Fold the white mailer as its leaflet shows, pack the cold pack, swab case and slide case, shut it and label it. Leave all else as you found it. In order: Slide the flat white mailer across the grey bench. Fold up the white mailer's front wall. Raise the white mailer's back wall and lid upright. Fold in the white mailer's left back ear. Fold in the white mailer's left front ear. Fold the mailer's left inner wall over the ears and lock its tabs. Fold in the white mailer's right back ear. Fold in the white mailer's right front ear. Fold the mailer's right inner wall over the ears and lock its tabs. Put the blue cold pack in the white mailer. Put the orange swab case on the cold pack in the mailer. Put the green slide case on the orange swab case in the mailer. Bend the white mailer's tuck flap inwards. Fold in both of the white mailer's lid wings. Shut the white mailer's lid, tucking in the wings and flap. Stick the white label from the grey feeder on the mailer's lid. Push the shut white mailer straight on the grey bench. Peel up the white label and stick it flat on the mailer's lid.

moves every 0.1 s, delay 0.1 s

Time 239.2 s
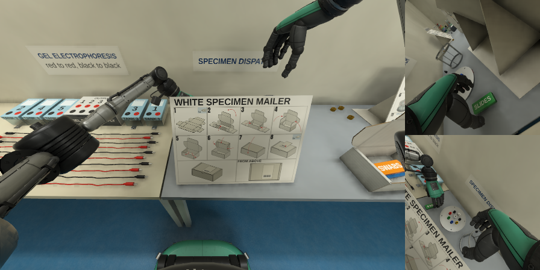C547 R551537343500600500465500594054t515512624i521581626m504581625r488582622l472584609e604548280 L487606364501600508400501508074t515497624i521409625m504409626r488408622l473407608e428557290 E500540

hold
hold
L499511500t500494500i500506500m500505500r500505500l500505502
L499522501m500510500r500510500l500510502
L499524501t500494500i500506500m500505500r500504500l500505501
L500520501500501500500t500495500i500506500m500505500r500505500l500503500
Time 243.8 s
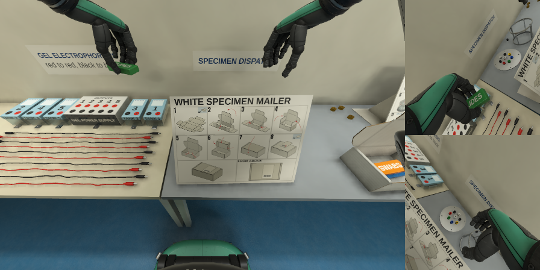C547 R551537343500600500465500594054t515512624i521581626m504581625r488582622l472584609e604548280 L448537341493600504460500408027t514477624i521435625m504434625r487435622l472438609e389532267 E500540

L484478489500488501500
L489484492500492500500
L494491495
L498497499499499500500
hold
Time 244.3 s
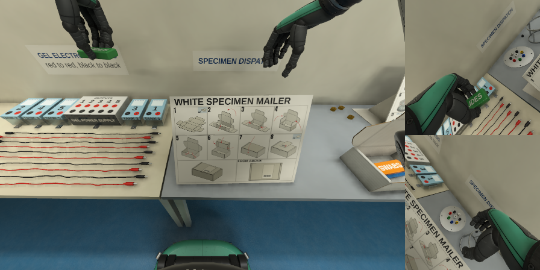C547 R551537343500600500465500594054t515512624i521581626m504581625r488582622l472584609e604548280 L441528336492600503475501403027t514477624i521435625m504434625r487435622l472438609e387528265 E500540

L500500500
hold
B499498500
B499494500
B498490500
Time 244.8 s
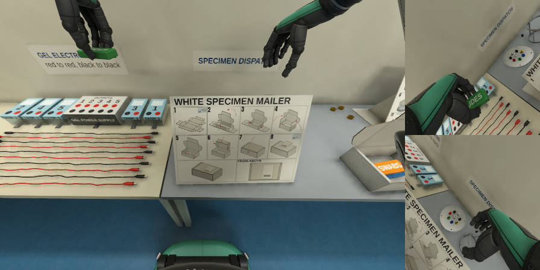C548 R551537343500600500465500594054t515512624i521581626m504581625r488582622l472584609e604548280 L441528336492600502476500403027t514477624i521435625m504434625r487435622l472438609e388528265 E500540

B496486500
B495482500
B494478501
B493475501
B492471501
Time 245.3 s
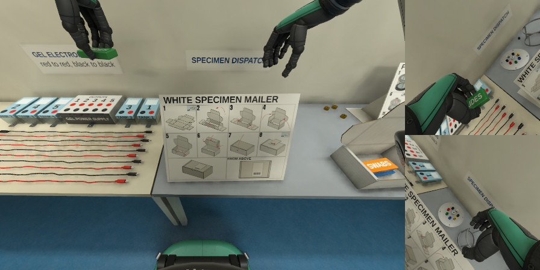C547 R551537343500600500465500594054t515512624i521581626m504581625r488582622l472584609e603548280 L441528336492600502476500403027t514477624i521435625m504434625r487435622l472438609e387528265 E500540

B492468500
B491464500
B490461501
B489458501
B488456501
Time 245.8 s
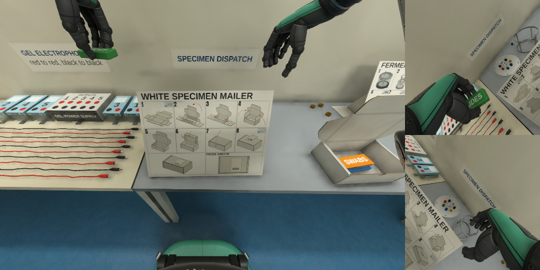C548 R551537343500600500465500594054t515512624i521581626m504581625r488582622l472584609e602548280 L441528336492600502476500403027t514477624i521435625m504434625r487435622l472438609e386528265 E500540

B487453501
B487451501
B487449501
B486447501
B485446501
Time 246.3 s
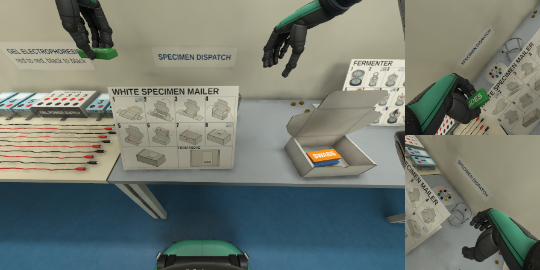C547 R551537343500600500465500594054t515512624i521581626m504581625r488582622l472584609e601548281 L441528336492600502476500403027t514477624i521435625m504434625r487435622l472438609e385528266 E500540

B485445501
B485444501
B485443501
B485443501
B485443501
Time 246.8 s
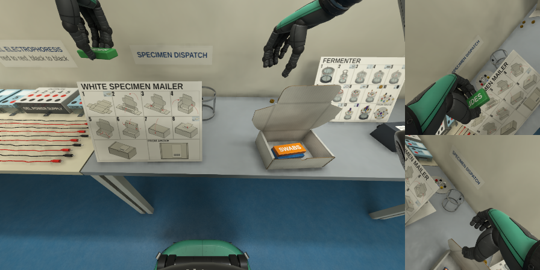C547 R551537343500600500465500594054t515512624i521581626m504581625r488582622l472584609e601548281 L441528336492600502476500403027t514477624i521435625m504434625r487435622l472438609e385528266 E500540

B485444501
B485444501
B485445501
B486446501
B486447501
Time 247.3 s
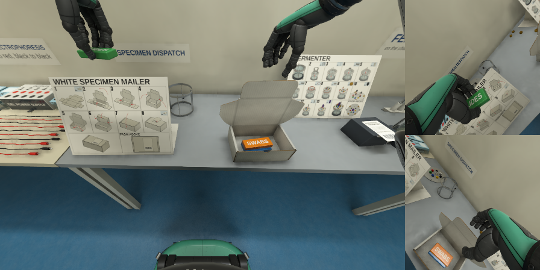C547 R551537343500600500465500594054t515512624i521581626m504581625r488582622l472584609e601548281 L441528336492600502476500403027t514477624i521435625m504434625r487435622l472438609e385528266 E500540

B487449501
B487451501
Lt500486497r501503499 B488454501
L499500500 B488456501
B489459501
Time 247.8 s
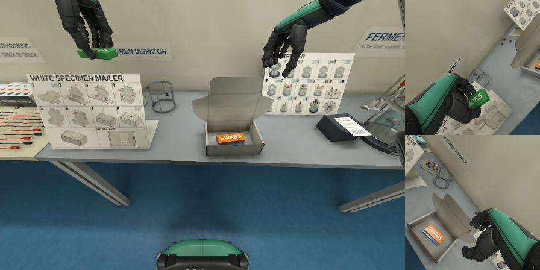C547 R551537343500600500465500594054t515512624i521581626m504581625r488582622l472584609e601548281 L441528336492600502476500403027t514477624i521435625m504434625r488435622l472438609e385528266 E500540

B490461500
B491465500
B491468501
B492472501
B493475500
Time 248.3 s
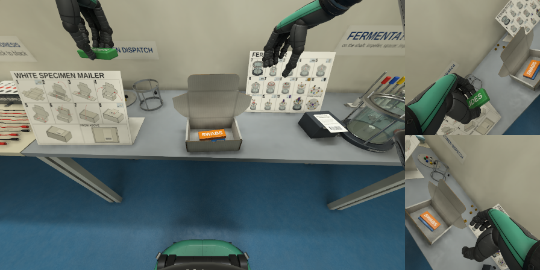C547 R551537343500600500465500594054t515512624i521581626m504581625r488582622l472584609e603548280 L441528336492600502476500403027t514477624i521435625m504434625r488435622l472438609e387528265 E500540

B494479500
B496482501
B497486500
B498491500
B498495500
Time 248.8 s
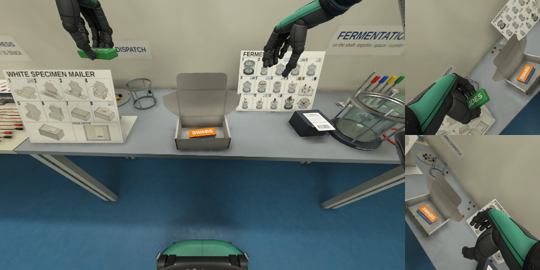C547 R551537343500600500465500594054t515512624i521581626m504581625r488582622l472584609e603548280 L441528336492600502476500403027t514477624i521435625m504434625r488435622l472438609e387528265 E500540

hold
hold
hold
hold
hold
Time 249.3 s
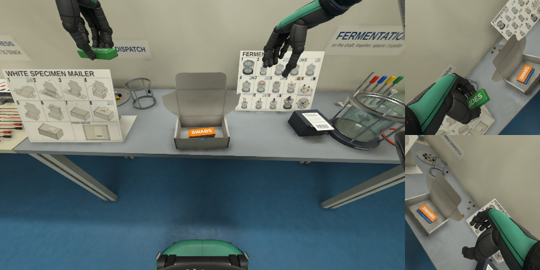C547 R551537343500600500465500594054t515512624i521581626m504581625r488582622l472584609e604548280 L441528336492600502476500403027t514477624i521435625m504434625r488435622l472438609e388528265 E500540

hold
hold
L507507501500499500500
L515516504500498500500
L523524506500496500500
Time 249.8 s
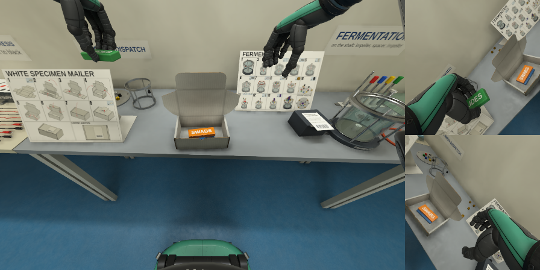C547 R551537343500600500465500594054t515512624i521581626m504581625r488582622l472584609e604548280 L442529337492600502476500403027t514477624i521435625m504434625r488435622l472438609e388528265 E500540

L529530508500495500500
L533534508500495500500
L534536508500495500500
L535536508500494500500
L535536509500494500500
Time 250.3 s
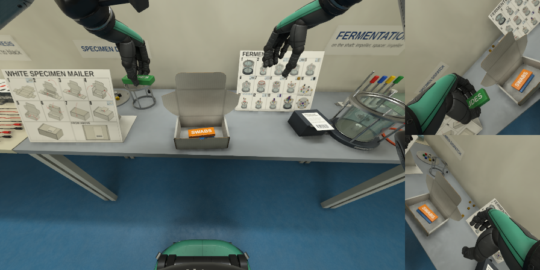C547 R551537343500600500465500594054t515512624i521581626m504581625r488582622l472584609e604548280 L459548341492600501486500401027t514477624i521435625m504434625r488435622l472438609e393533273 E500540

L535536509500495500500e520509518
L534536509500495500500e521509517
L534536508501494500500
L534536508501494500500
L534537508500494500500
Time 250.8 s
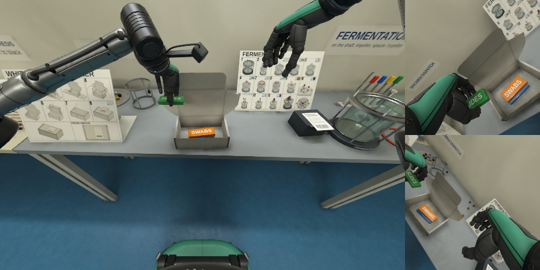C547 R551537343500600500465500594054t515512624i521581626m504581625r488582622l472584609e604548280 L478568346491600500496500400027t514477624i521435625m504434625r488435622l472438609e405539283 E500540

L535536508500495500500
L535536508500495500500t501486497i499508498
L533536508500494499500
L528535508501495499500e528511508
L521533509501497500500
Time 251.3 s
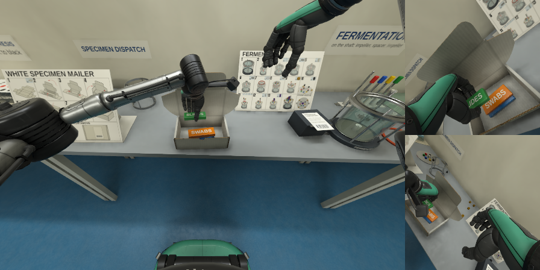C547 R551537343500600500465500594054t515512624i521581626m504581625r488582622l472584609e604548280 L495586350491600499506499400027t515477624i521435625m504434625r488435622l472438609e422547291 E500540

L511528508
L503526507500499500500
L500524504
L499522501
L499518501
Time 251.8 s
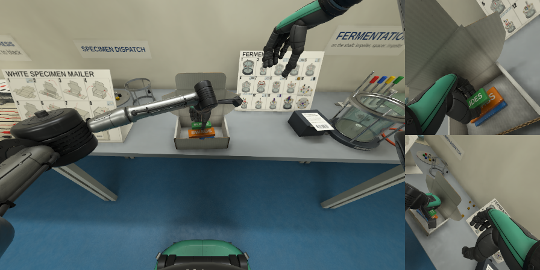C547 R551537343500600500465500594054t515512624i521581626m504581625r488582622l472584609e604548280 L501603354491600499509500400027t515477624i521435625m504435625r488435622l472438609e430553292 E500540

L499514500
L500509500
L500506500
L500504499
L500501499
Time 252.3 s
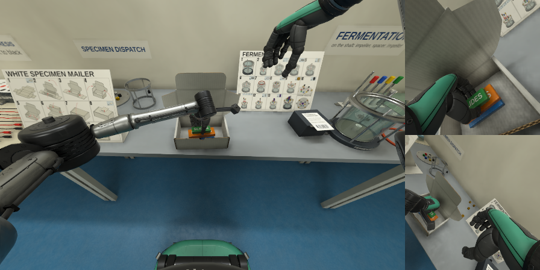C547 R551537343500600500465500594054t515512624i521581626m504581625r488582622l472584609e604548280 L501609354491600499509500400027t515477624i521435625m504435625r488435622l472438609e430556291 E500540

hold
hold
R500503501501500500500t500502500i500499500r500497500l500497500 Lt500493499i500504499m500502500r500501500
R500507504502499501500t501511499i500495500m500497500 L500499500t499500500i500501500m500501500r500501500
R501514508505498503500t500503500i500498500m500498500r500498500l500498500 Lt500501500i500499500m500499500r500499500l500499500
